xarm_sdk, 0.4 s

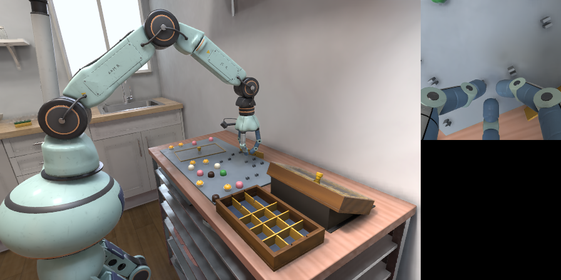R 556 -92 74, -1 -1 -100, 86 52 -1, 14, tips 0 -15 146, 13 8 146, -13 8 147. Base. Camera 28 -789 425, 44 84 -32, 87 -48 -8
arm.set_servo_cartesian([556.2, -91.6, 74.0, -179.3, 0.2, 121.0])
arm.set_gripper_position(83)
arm.move_thumb(0.0, -14.8, 146.4)
arm.move_index(12.8, 7.6, 146.1)
arm.move_middle(-12.9, 7.7, 146.7)
base.move(0.0, 0.0, 0.0)

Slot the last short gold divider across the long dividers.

arm.set_servo_cartesian([620.6, -28.9, 70.9, -179.5, 0.0, 105.9])
arm.set_gripper_position(82)
arm.move_thumb(0.0, -14.3, 146.4)
arm.move_index(12.9, 7.7, 146.0)
arm.move_middle(-12.5, 7.4, 146.3)
